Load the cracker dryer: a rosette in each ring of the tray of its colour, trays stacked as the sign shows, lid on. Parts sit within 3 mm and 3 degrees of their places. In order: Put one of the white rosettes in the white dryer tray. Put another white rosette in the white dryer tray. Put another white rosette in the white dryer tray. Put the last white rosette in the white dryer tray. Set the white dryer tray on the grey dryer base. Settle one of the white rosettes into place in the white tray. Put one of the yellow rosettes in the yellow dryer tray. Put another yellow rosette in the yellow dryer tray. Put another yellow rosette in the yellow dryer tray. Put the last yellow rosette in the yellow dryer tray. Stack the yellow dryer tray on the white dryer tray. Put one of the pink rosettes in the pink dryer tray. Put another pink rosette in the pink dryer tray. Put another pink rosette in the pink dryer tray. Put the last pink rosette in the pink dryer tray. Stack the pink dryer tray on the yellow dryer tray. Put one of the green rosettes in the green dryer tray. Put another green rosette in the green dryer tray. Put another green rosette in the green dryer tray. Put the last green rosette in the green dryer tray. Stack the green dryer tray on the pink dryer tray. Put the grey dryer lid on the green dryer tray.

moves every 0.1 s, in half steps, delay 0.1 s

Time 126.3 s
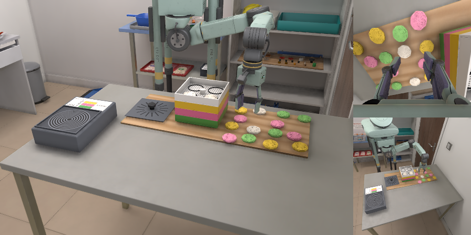C529 R565640512500600500415500553056e585581600

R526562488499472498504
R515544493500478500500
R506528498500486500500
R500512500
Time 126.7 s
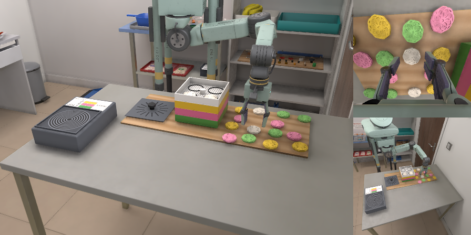C529 R569650510500600501408500538060e586585598

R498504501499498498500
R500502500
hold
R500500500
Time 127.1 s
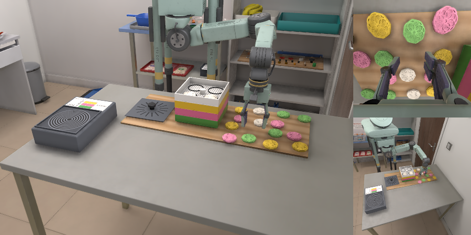C529 R569651510500600500407500537060e586586599

hold
hold
R504498507500512500500
R510496515500524500500
R519496525500532500500
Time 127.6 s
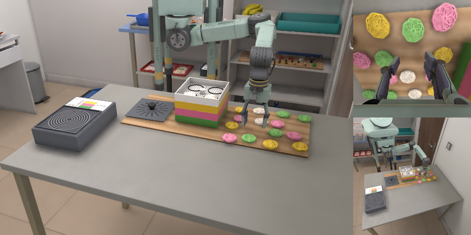C529 R570650512500600500411500545060e586586600

R523494533500536500500
R527494537501538502500
R527494537501538502500
R526498536500538500500
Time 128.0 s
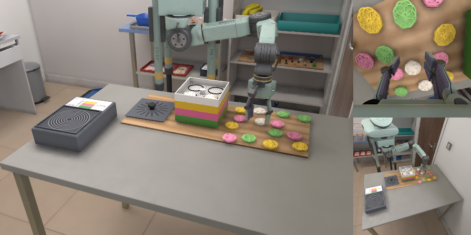C529 R575649519500600500426500568060e588586608

R522502534500532500500
R515506524500524500500
R508510512500516500500
hold
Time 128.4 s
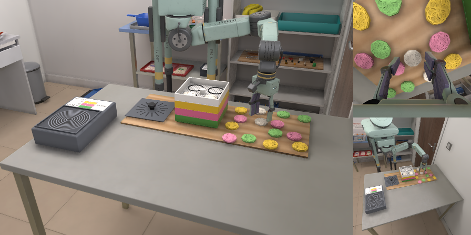C529 R578650524500600499439500580060e590587614

R500504500
hold
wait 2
R503508503500506500496
R504514505500510500500
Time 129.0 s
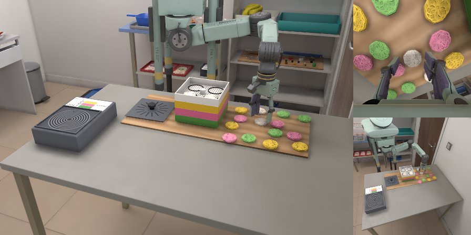C529 R579651524500600500441500581060e590588614

R503518503500510500500
R501518502500508500500
R500514500
R500506500
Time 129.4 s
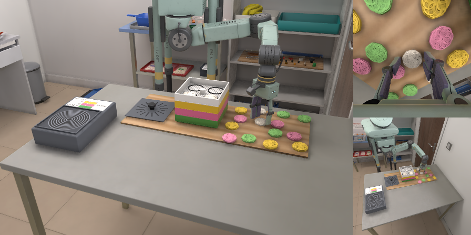C529 R579654525500600500447500585056e590590615

hold
R500500500500500500492
hold
hold
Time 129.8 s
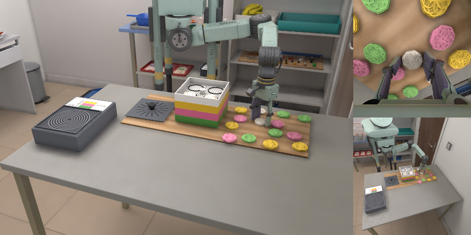C529 R579655525500600500447500585053e590590614

hold
hold
R500490500
R498478501500498500500
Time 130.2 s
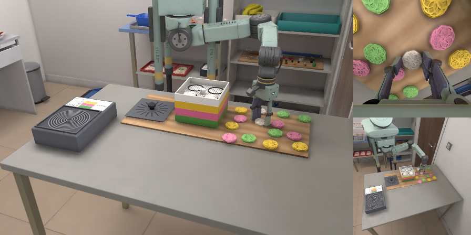C529 R579655525500600500447500585049e590590615

R491462505500488500500
R482452510500478500500
R475448514500468500500
R471448515500462500500
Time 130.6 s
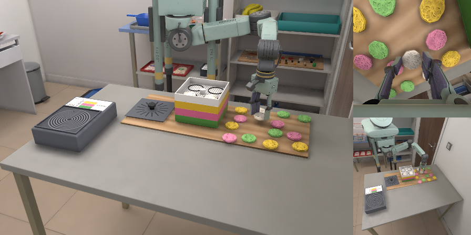C529 R576646526500600500438500578049e589584616

R469450516501462502500
R468448518501462502500
R468450518500462500500
R468452518500460500500
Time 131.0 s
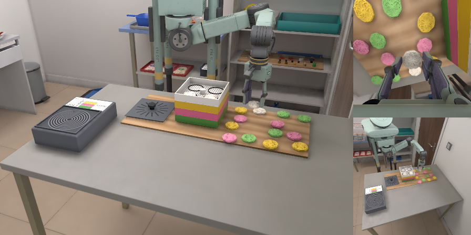C529 R570635530500600500418500557049e587576619

R466452519501460502500
R463454519501460502500e494480508
R460458521500462500500e500496506
R459462523500462500500e495488507
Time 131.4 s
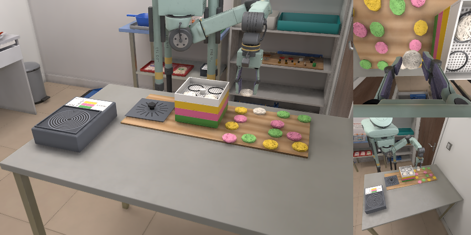C529 R562625534500600500405500531049e586571621

R454466524501460502500e494482508
R451472526501460502500e498496504
R450480528501460502500e498496504
R445490529500460500500e500502503
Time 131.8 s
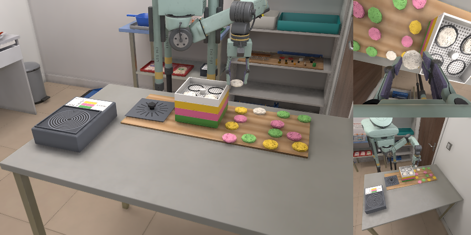C529 R552618539500600500400500502049e585569623

R445496529500462500500e502506499
R447502527501462502500e498496501
R453510525501462502500e495488504
R462518523501466502500e500502500
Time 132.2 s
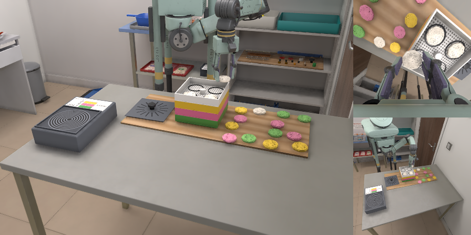C529 R541618545500600500403500474049e585568623

R479518513500476500500e508518493
R493516504500484500500e509522492
R499510498e506514495
R500506500501498502500
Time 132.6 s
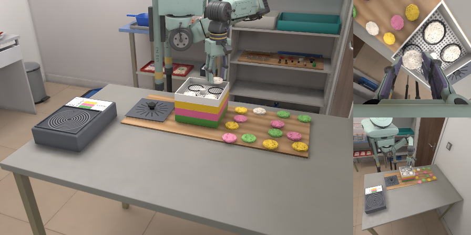C529 R537621547501600500409500458049e586571622

hold
hold
hold
R500514500
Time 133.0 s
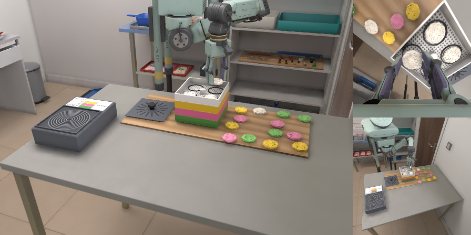C529 R537622547500600500409500458049e586571622

R498530501
R498538501
R500534500
R500526500
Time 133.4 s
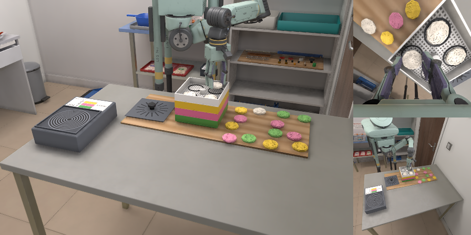C529 R537628548500600500409500458049e587574622

R500514500500500500507
hold
hold
R500500500
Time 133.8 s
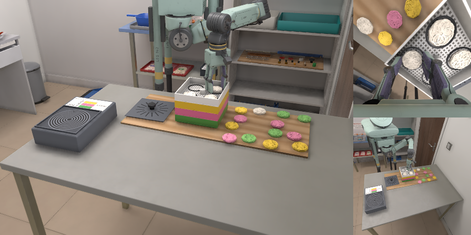C529 R537630548500600500409500458056e587575622

R500498500
R500488500
R500472500
R503448500
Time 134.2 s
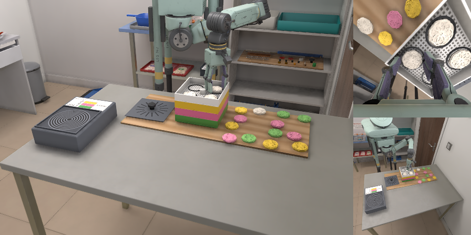C529 R537629547500600500409500458056e587574622

R511432501500498500504
R541430499500492500500
R570448498500484500500
R591480498500476500500
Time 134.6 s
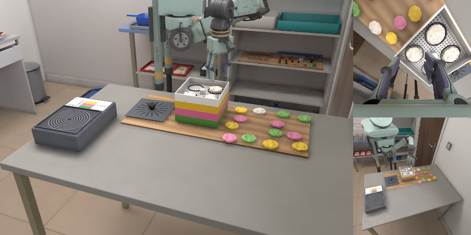C529 R543615547500600500411500455060e585569626

R595514497500472500500
R594546498500472500500
R582564497500472500500
R574578497499470498500
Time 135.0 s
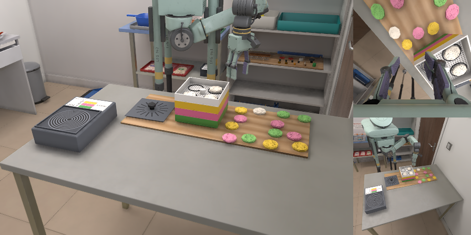C529 R562620547499600500421500438060e587574633

R565586499500470497496
R561590500500470497500
R557590498499472498500
R543576497499474498500
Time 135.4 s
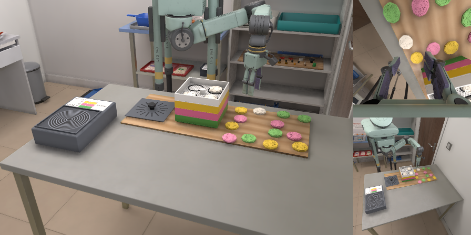C529 R576638547500600500437500422056e589582636

R531562499500476500504
R517542498500482500500e505526503
R507526499499488498500
R500514500
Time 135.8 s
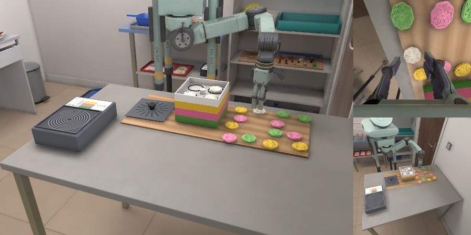C529 R582649546500600500449500414060e590587636

hold
hold
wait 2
R499508498
R497516500
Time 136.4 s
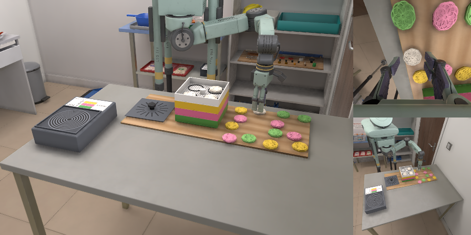C529 R582651546500600500451500413060e590588636

R497518500
R500516500
R500512500
R500508500
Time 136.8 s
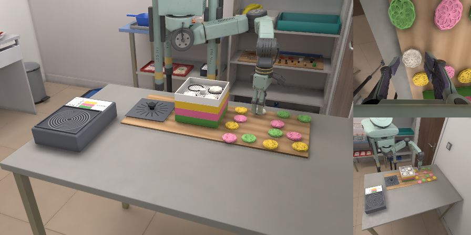C529 R582654546500600500451500413060e591589636

hold
hold
R500500500500500500487
hold
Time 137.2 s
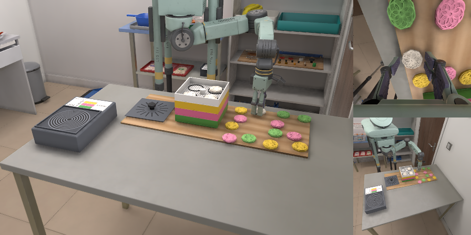C529 R582655546500600500451500413060e591590636

hold
hold
R500498500
R500488500
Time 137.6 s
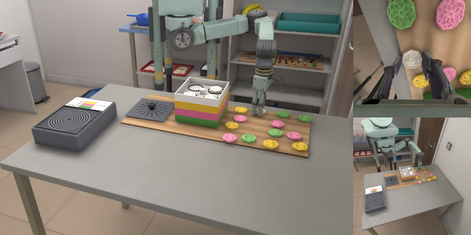C529 R582655546500600500451500413049e591590636

R497472500500498500500
R486452502500490500500
R474436504500480500500
R460420506500474500500
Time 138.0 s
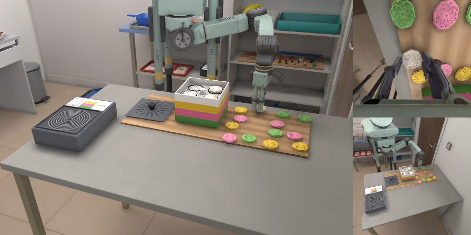C529 R581649546500600500453500412049e590587636

R451416505500470500500
R443414507501468502500
R436418508501468502500
R426430509501468502500e485454497
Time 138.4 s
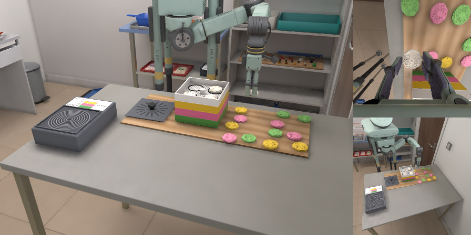C529 R571632548501600500473500404049e587575637

R417444511500468500500e494482487
R410460512500468500500e499492480
R403474513501468502500e502498469
R398486514501466502500e501496462
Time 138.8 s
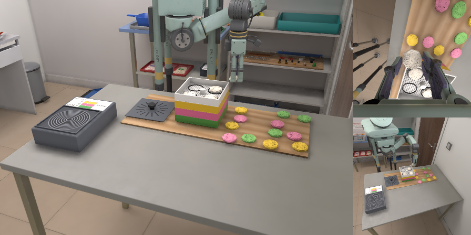C529 R551619550501600500499500400049e585569632

R397494512500466503500e503506452
R399500511500468503500e498496449
R400506513501468502500e497500439
R414510511501470502500e494494447
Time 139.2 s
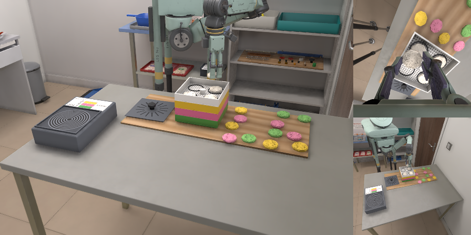C529 R529617553501600500524500403049e584568621

R436514508500472503500e495500457
R463516506500480503500e499502477
R486518502501488502500e501504489
R499514498500494500500e502504499
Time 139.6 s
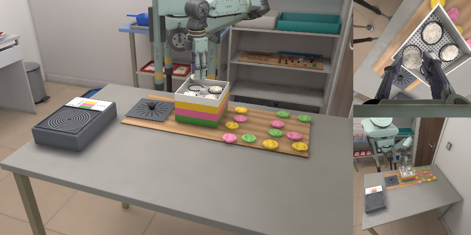C529 R517620555500600500540500408049e584567615

hold
hold
R500500500
hold
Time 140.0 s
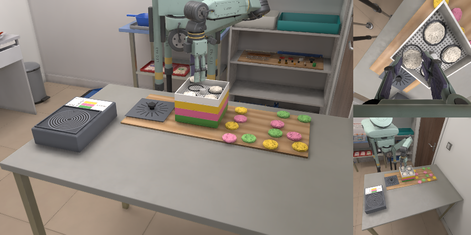C529 R517622555500600500542500409049e584568615

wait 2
R499506498
R499512498
R499520498
R500526500
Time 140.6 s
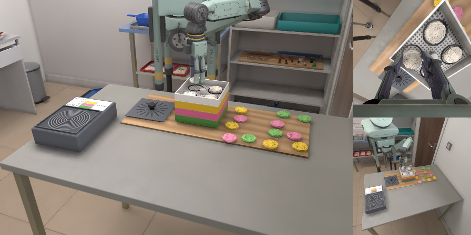C529 R517624555501600500542500409049e584568615

R498530501
R500530500
R500522500
R500510500500500500507
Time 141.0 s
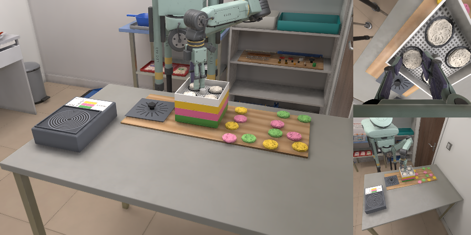C529 R517630555500600500542500409049e585570614

hold
hold
R500500500
R500498500
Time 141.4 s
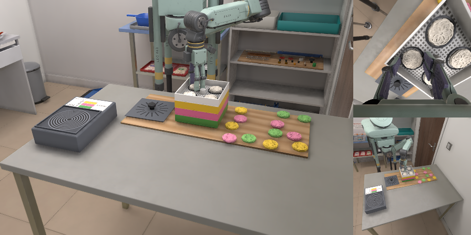C529 R517630555500600500542500409056e585570614

R500488500
R500472500
R500450497
R503438492500500500474
